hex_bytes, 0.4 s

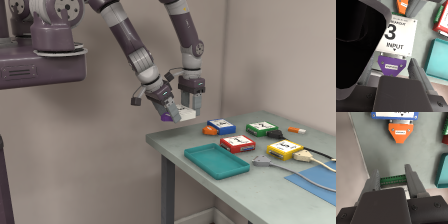R 86 377 1160, 1 100 1, 57 0 -82, 51. L 8 370 1088, 40 87 28, 57 0 -82, 72. Camera 471, 0 31 95, 100 -1 0

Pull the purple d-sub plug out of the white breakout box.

8147FD7FC8028078029887F3800807800800800930
